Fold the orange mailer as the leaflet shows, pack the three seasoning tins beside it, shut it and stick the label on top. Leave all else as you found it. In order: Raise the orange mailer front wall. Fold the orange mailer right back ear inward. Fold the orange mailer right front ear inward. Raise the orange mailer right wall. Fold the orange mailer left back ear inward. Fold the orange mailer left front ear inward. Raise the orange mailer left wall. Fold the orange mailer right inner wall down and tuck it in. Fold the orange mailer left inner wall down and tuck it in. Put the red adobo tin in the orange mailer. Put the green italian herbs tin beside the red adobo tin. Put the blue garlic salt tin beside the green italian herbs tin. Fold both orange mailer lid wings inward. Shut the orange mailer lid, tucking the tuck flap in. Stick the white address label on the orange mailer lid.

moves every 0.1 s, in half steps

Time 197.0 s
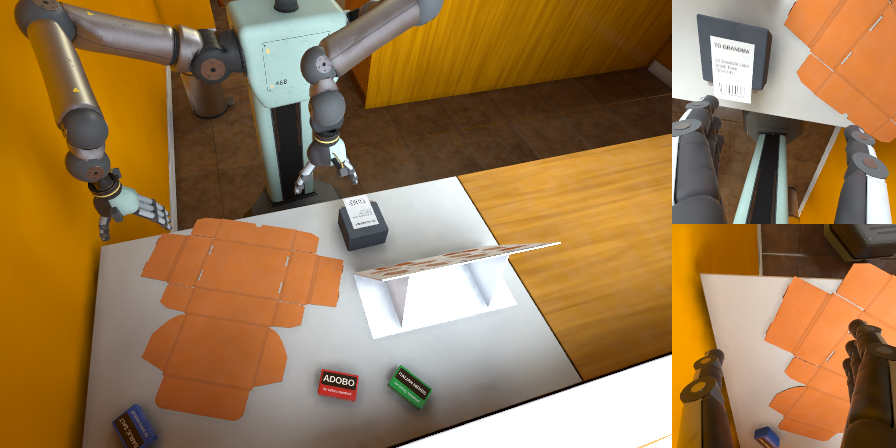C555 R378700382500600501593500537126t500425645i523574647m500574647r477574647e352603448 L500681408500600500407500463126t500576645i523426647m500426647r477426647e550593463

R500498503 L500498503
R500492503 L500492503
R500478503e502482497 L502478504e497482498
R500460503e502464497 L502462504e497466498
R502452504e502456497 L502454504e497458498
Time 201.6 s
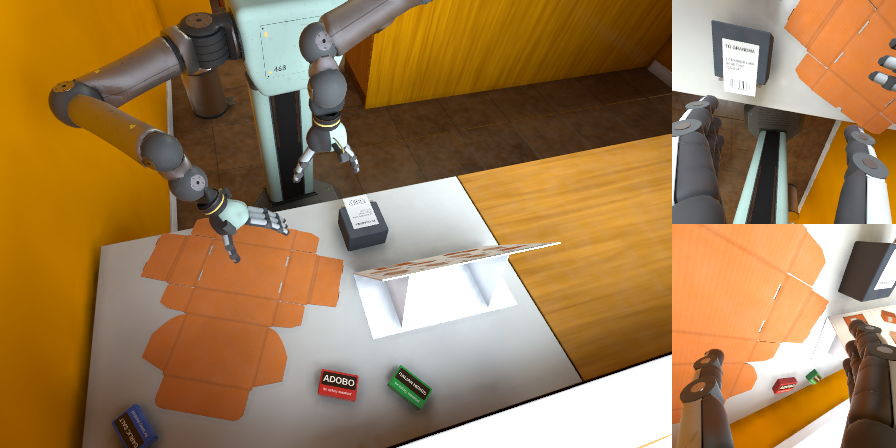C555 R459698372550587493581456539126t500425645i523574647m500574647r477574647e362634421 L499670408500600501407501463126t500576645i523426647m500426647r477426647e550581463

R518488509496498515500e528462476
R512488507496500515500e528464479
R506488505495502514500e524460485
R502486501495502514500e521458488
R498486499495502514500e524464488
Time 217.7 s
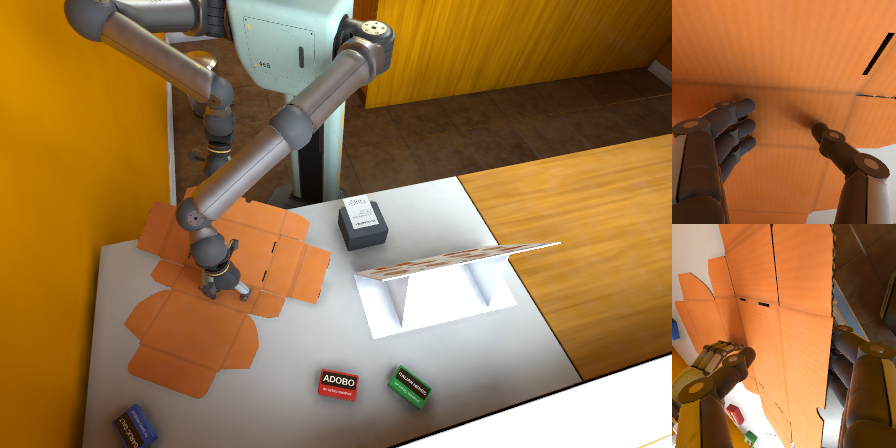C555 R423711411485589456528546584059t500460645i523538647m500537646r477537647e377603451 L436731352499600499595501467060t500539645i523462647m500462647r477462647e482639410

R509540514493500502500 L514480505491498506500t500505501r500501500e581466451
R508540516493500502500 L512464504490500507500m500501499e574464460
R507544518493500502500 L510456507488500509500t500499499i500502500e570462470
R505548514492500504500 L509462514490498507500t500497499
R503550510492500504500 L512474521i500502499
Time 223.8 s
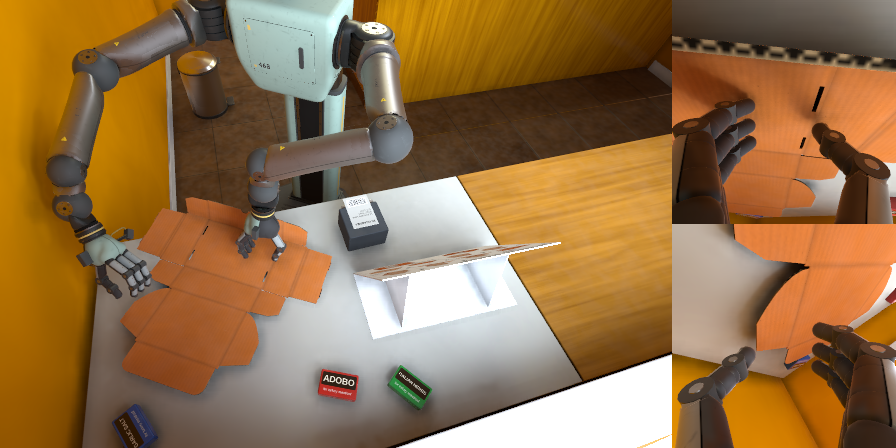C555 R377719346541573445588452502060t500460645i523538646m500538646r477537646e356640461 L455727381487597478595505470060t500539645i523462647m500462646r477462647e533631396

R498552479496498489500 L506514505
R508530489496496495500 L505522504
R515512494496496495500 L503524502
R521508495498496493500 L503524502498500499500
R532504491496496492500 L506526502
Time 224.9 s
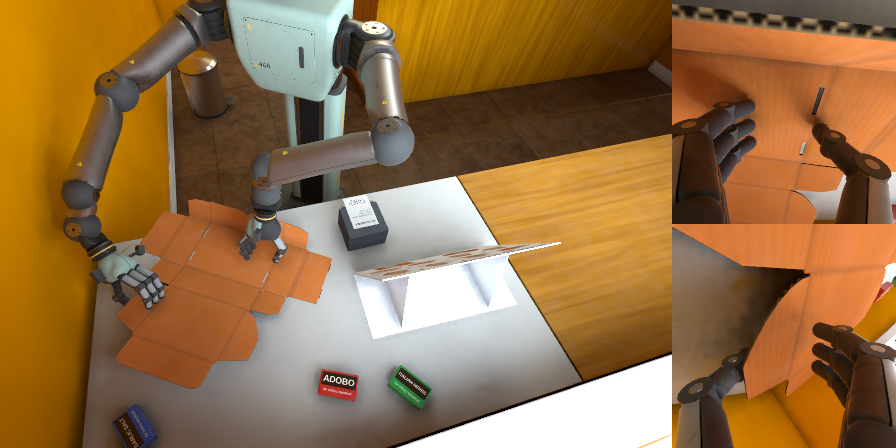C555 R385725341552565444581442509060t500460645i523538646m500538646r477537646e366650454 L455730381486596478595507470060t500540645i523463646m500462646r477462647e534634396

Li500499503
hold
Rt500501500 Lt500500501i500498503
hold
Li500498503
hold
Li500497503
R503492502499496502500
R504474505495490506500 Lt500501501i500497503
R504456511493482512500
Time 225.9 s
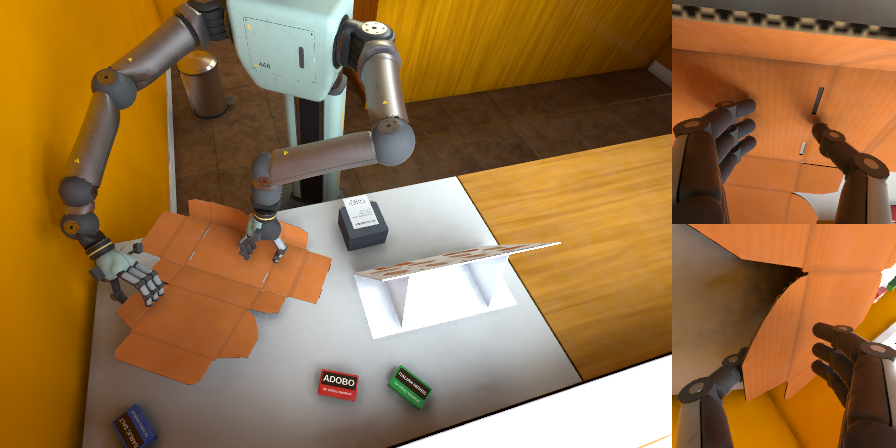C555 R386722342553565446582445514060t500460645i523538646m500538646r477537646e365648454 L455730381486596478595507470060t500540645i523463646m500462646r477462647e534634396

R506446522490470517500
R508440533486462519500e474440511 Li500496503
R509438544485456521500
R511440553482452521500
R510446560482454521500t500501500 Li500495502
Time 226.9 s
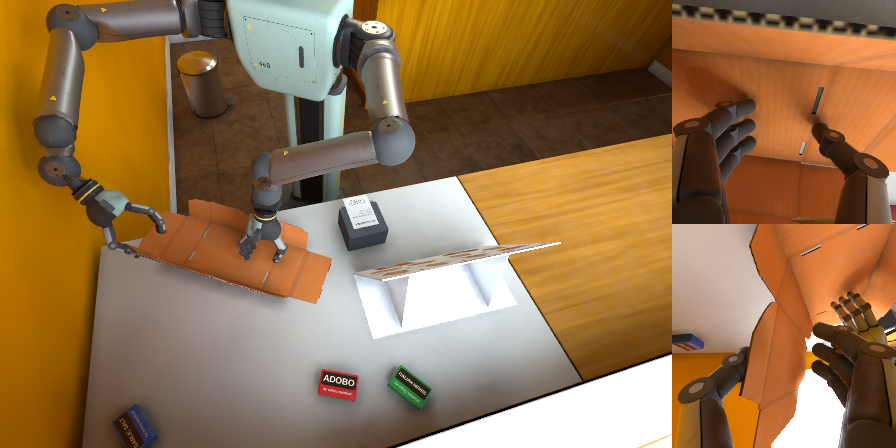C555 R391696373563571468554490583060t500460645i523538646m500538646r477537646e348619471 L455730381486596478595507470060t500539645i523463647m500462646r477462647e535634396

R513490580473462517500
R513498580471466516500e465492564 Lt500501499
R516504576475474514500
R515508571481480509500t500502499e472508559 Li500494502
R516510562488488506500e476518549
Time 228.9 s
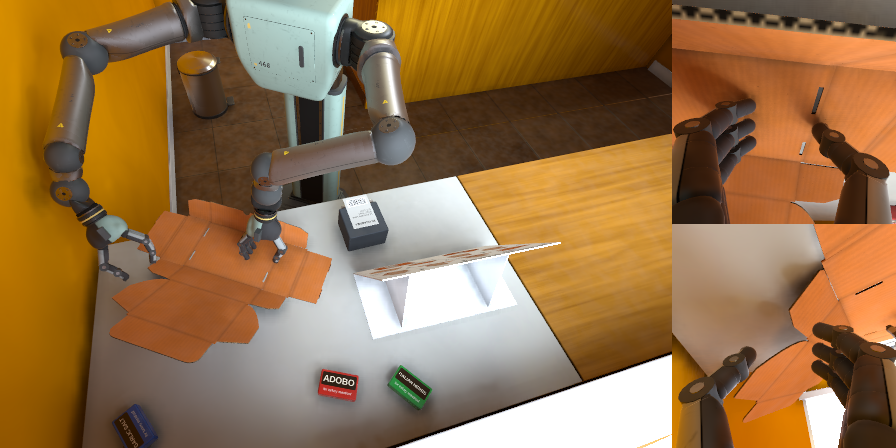C555 R378719365548576457576488564059t500461645i523538646m500538646r477537646e349633468 L455730381485596478595508470060t500539645i523463647m500462646r477462647e535634396

R505542534524522498500 Li500491502
R514536535526520495500
R517530530523516492500 Lt500503500
R519524524516508492500 Li500491502
R524516515506500492500
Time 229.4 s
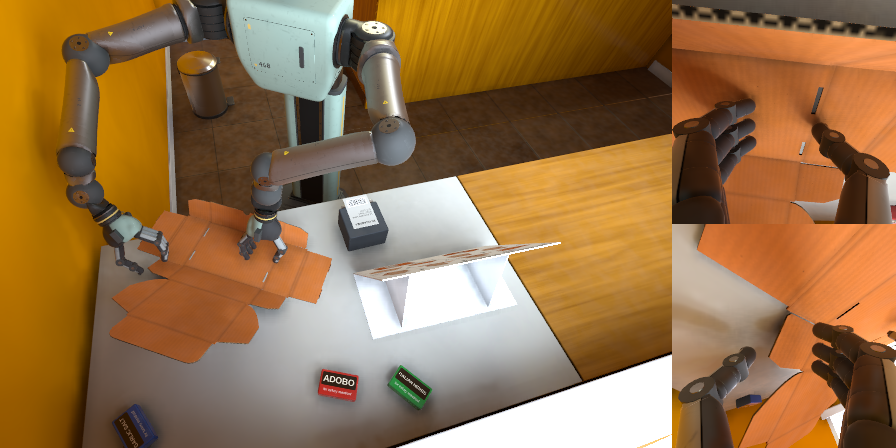C555 R382727373547581465583473549059t500461645i523538646m500538646r477537646e349635469 L455730381485596478595508470060t500539645i523462646m500462646r477462647e535634396

R531512508497490490500
R539508501490482487500
R537504497486482489500
R521502498490488493500
Li500490502
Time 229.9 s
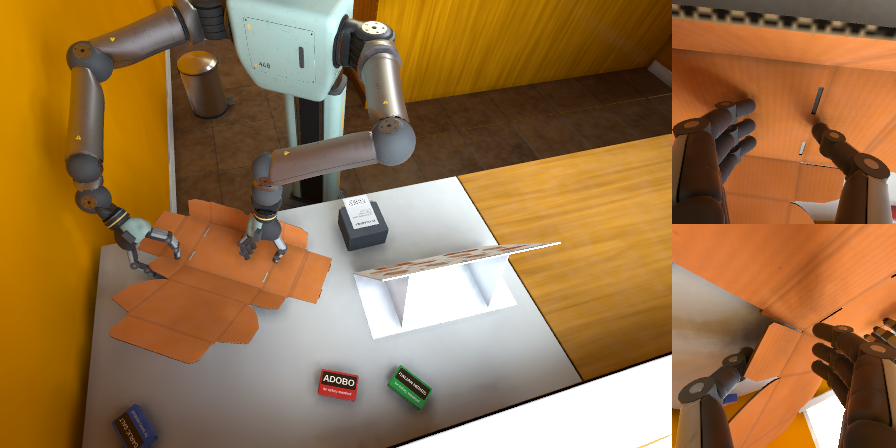C555 R389729373558574466574470561060t500460645i523538646m500538646r477537646e349640469 L455730381485596478595508470060t500539645i523462646m500462646r477462647e535634396

hold
hold
Lt500504501
hold
R503500500
R503502500
Li500490502
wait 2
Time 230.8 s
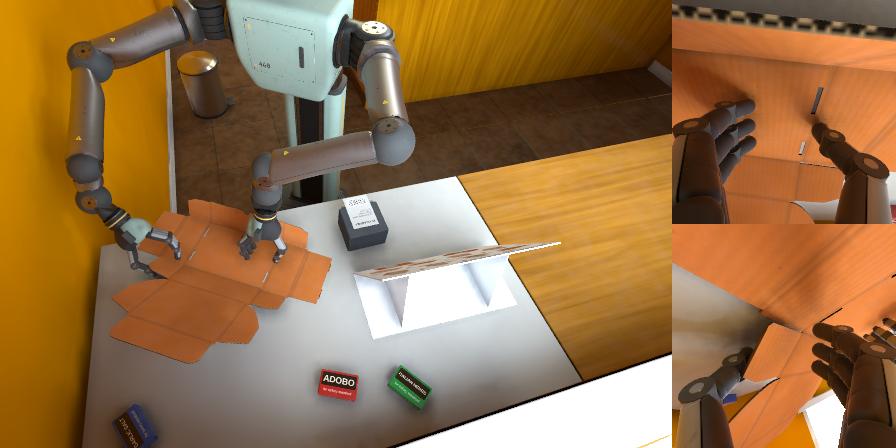C555 R389729373558574466574470561060t500460645i523538646m500538646r477537646e349640469 L455730381486596478595507470059t500539645i523462646m500462646r477462647e535634396

R510480520498494503500t500501499 Lt500505500
R520462540496486505500
R528454543496482512500
R538458536499480519500 Li500489502
R553462519506484519500
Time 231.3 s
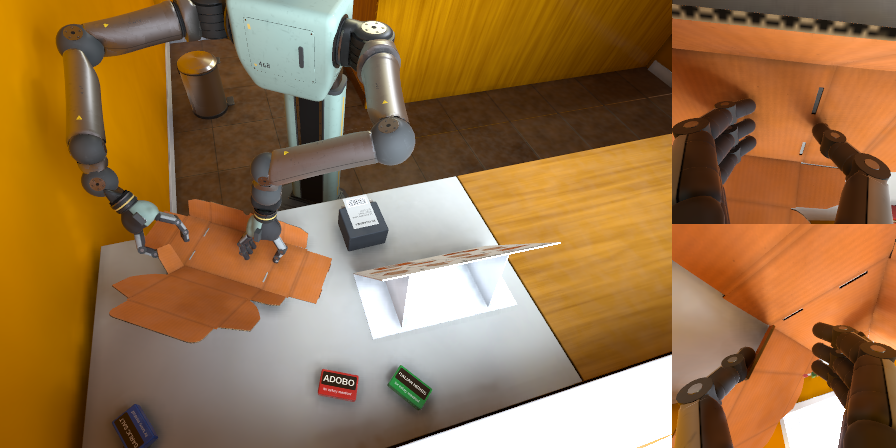C555 R396720382555579472567479571060t500460644i523538646m500538646r477537646e346632473 L455730381485596478595507470060t500540645i523462646m500462646r477462647e535634396

R563472502511490518500t500501500e532454457
R570490487507496520500 Le487504498
R568506478499500522500
R561522475493502522500
R553532472493504522500t500501500 Lt500505501
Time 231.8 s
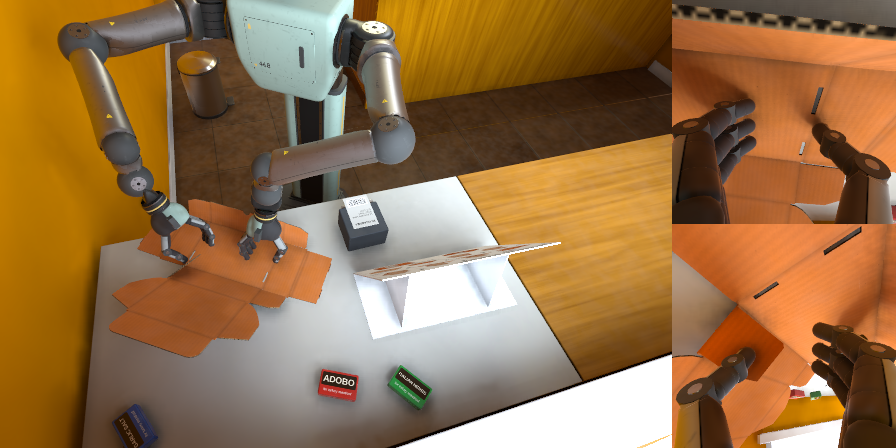C555 R413721378538589474570491571060t500460644i523538646m500538646r477537646e355625462 L455730381485596478595508470060t500539645i523462646m500462646r477462647e534633396

R542538474494504518500t500501501
R527534480496502512500
R495500504501498498500t500501501
R467458531507494488500 L503526502i500489503
R457436555514488495500
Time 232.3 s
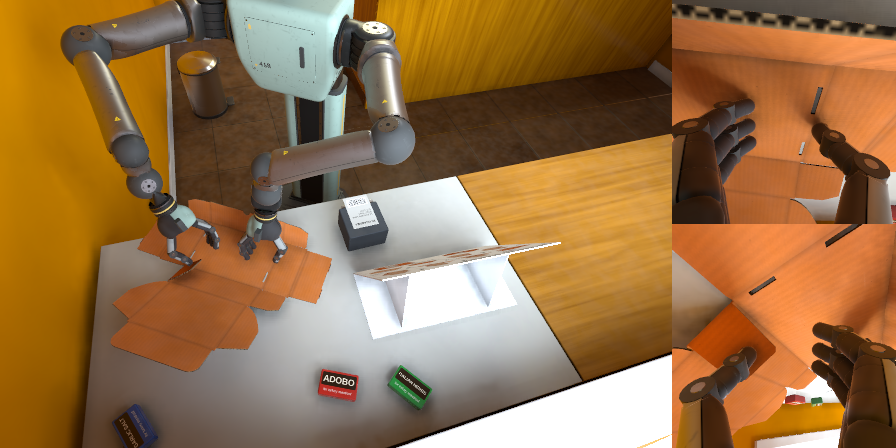C555 R413720379537590475569492572059t500461645i523538646m500538646r477537646e358625459 L455730381486597478595507470060t500540645i523462646m500462646r477462647e534633396

R460438570517478507500
R461448573515472516500t500499499
R451466573512470521500e499438522
R438484571507466525500e497446525 Li500488502
R427496568504466525500 Li500488502
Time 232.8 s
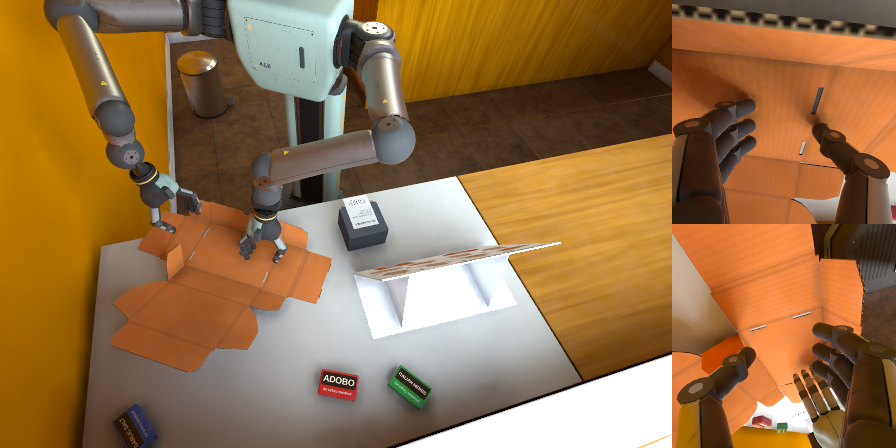C555 R399710399524597492548495588059t500460645i523538646m500538646r477537646e354610467 L455730381485596478595508470060t500540645i523462647m500462646r477462647e534633396

R435502561502470524500
R454504553501476518500e481498526 Li500487502
R479504552499484514500e478508526
R497506555497490510500e480504527
R510508557497492508500e484498525
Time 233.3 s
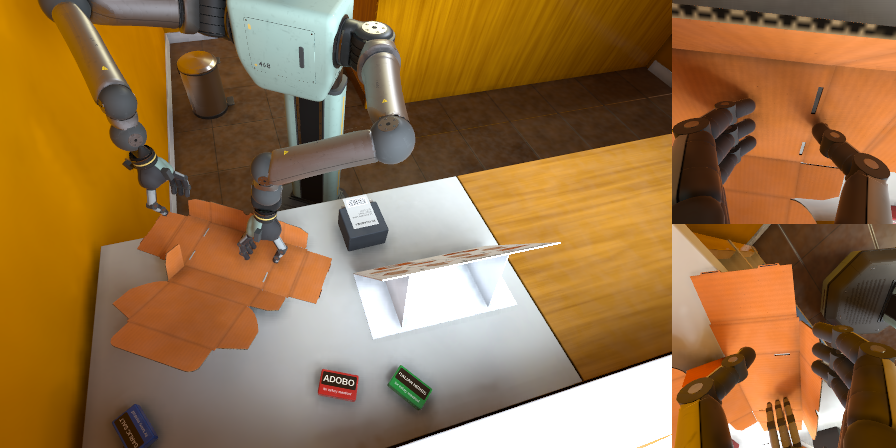C555 R391711414512599494532502595060t500460644i523538646m500538646r477537646e348607476 L455730381486597478595507470060t500540645i523462647m500462646r477462647e534633396

R516512556498496506500
R515514541499498504500
R508516523
hold
R502504501
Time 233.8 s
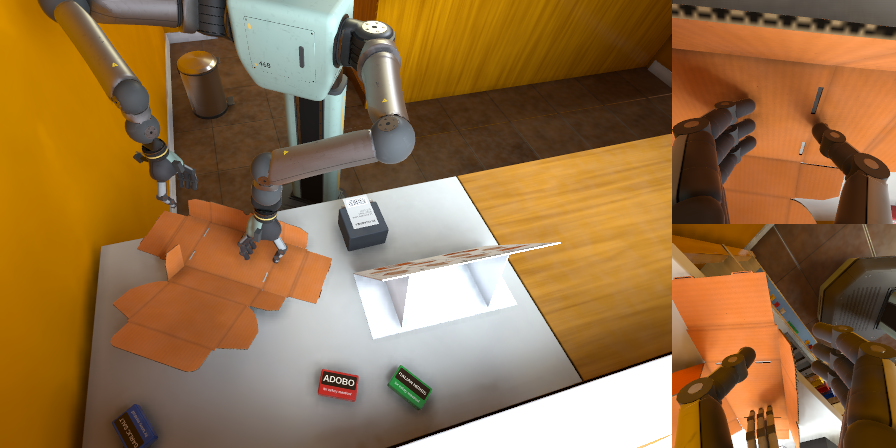C555 R393714422509599493531504595060t500460644i523538646m500538646r477537646e346608479 L455730381486597478595507470060t500540645i523462647m500462646r477462647e534633396

hold
hold
R501522498 Li500487502
R500544497
R498554493
R495552486e500544483
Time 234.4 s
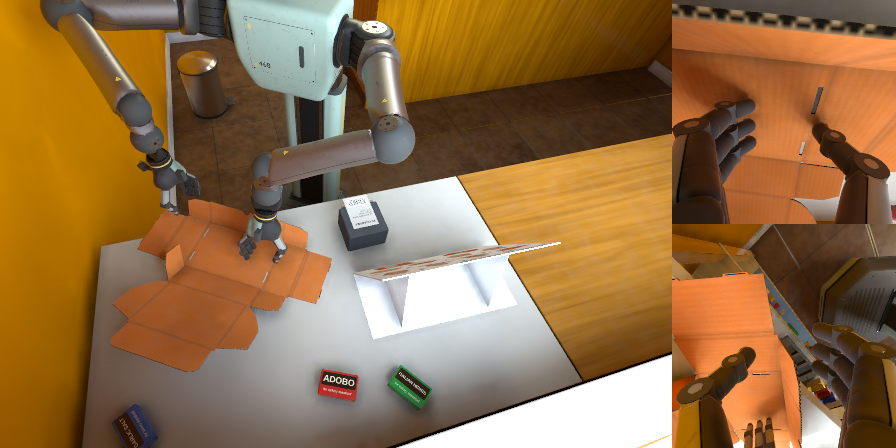C555 R393723421509599494530503595060t500460644i523538646m500538646r477537646e346613477 L455730381486597478595507470060t500540645i523462646m500462646r477462647e534633396

R494544478e499544484 Li500486502
R490532473499498502500e507526480
R495516474497496500500
R498506479494494501500
R499492472488484503500
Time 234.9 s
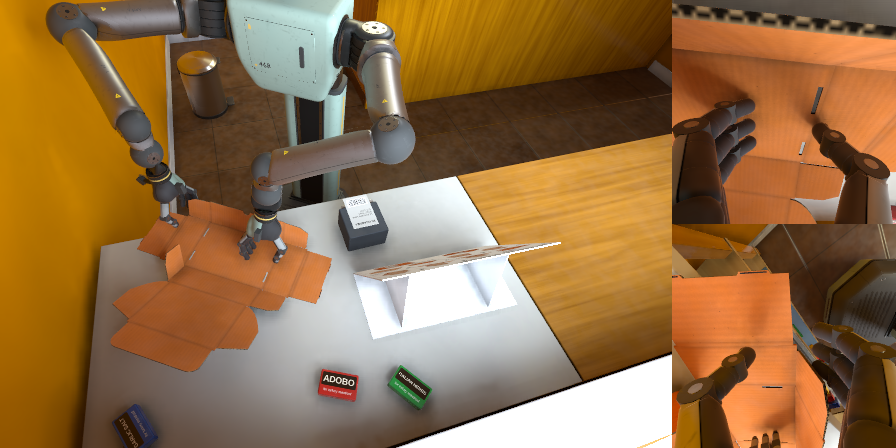C555 R391729415509599491526506596060t500460644i523538646m500538646r477537646e347619473 L455730381486597478595507470060t500540645i523462646m500462646r477462647e534633396

R499480462484472505500
R505476459478460509500
R514478461477450511500e500504500
R521480461480444513500e501508496
R526482462483444513500e511496486
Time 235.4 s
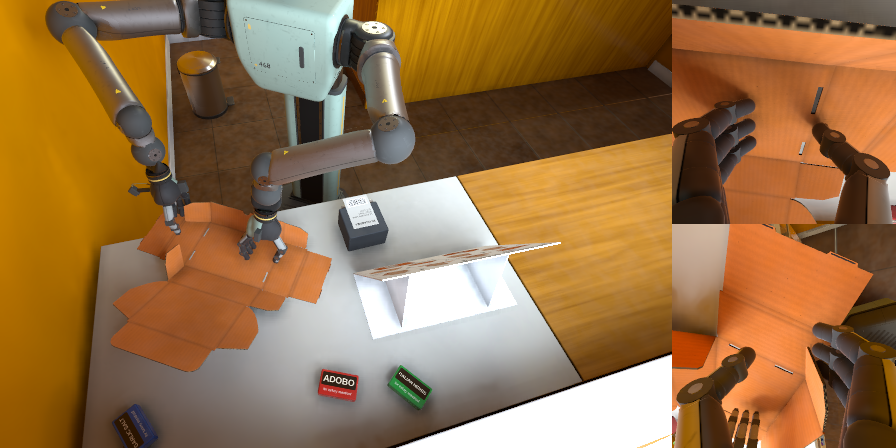C555 R394723404508597476482525595060t500460644i523538646m500538646r477540646e348618472 L455730381486597478595507470060t500540645i523462646m500462646r477462647e534633396

R531482461486442512500
R537484463492440511500
R543490465501442506500r500497500
R549496467510442500500
R559498471511442496500 Lt500504500
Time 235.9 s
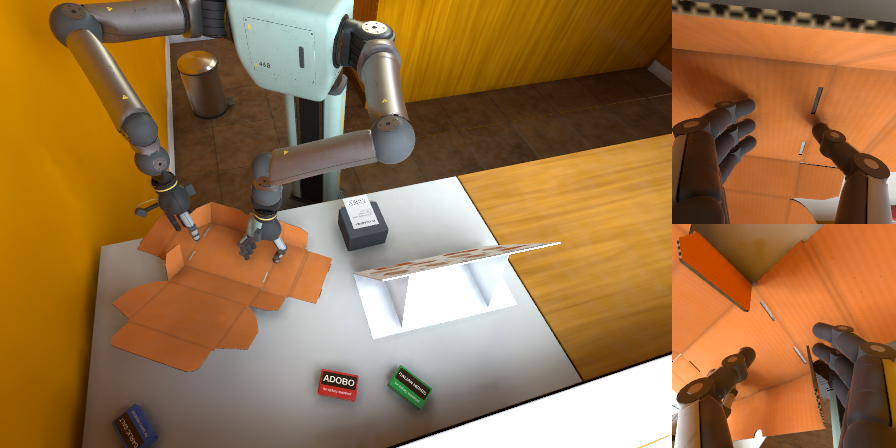C555 R405721394516597482434524571060t500460644i523538646m500538646r477539646e356615463 L455730381486597478595507470060t500540645i523462646m500462646r477462647e534633396

R563498479506442489500
R564498490497442483500
R564500500492446477500r500497500
R563502512487450473500e493516502
R561506522483452473500e486520509
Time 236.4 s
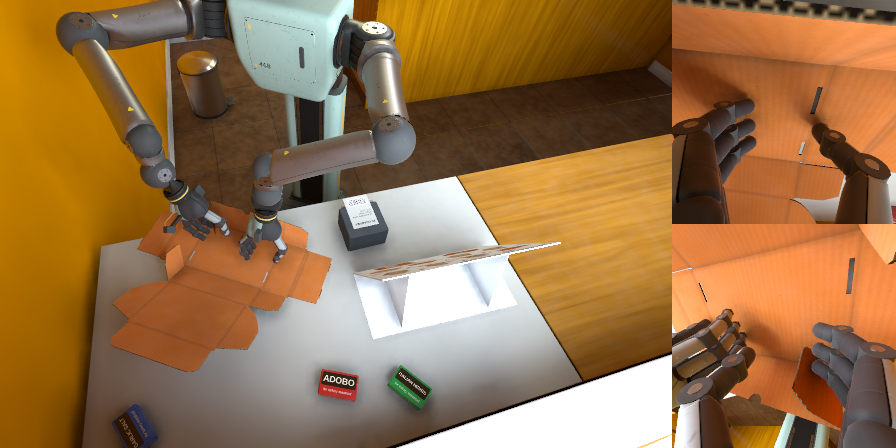C555 R423721394540591491413541528060t500460644i523538646m500538646r477538646e360617458 L456730381485597478595508470060t500539645i523461646m500462646r477462647e535633396

R550510530482456474500
R537510530483466475500
R519506521489480484500r500499500
R504504508r500499501 Lt500505501
Li500487502
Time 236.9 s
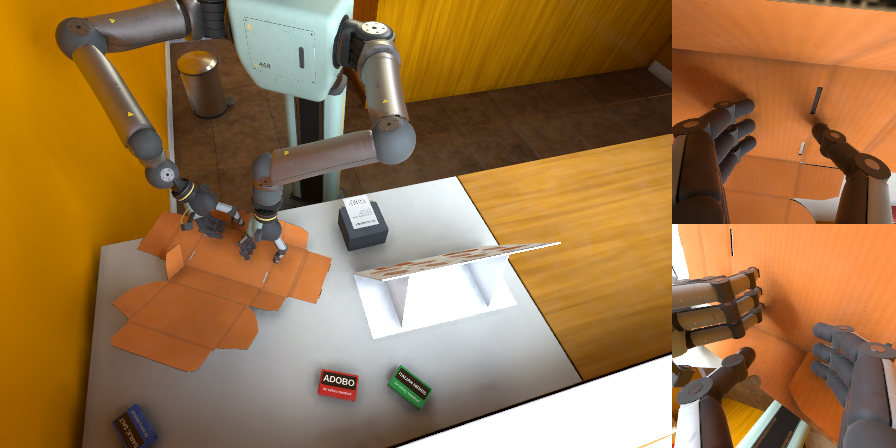C555 R430722400554584492416555505060t500460644i523538646m500538646r477536647e356622462 L456730381485597478595508470060t500539645i523461646m500462646r477462647e535633396

hold
R500500500r500501500
hold
R484496488503504502500
R455488467507512508500
R427486458502514504500r500502499 Li500488502
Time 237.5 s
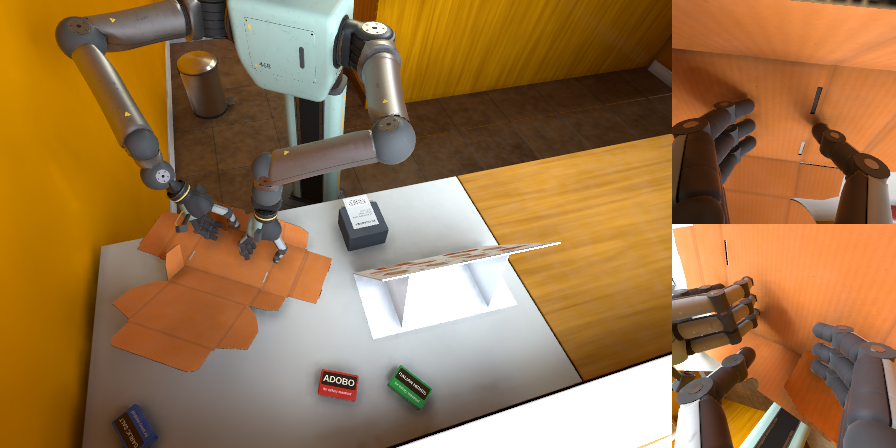C555 R426721396552585492415552510060t500460644i523538646m500538646r477537647e356621461 L456730381485597478595508470060t500539645i523461646m500462646r477462647e534633396

R408494467489508494500
R393496483484502491500
R390492501489500492500e454516556
R393484513494500495500
R397486525498502499500
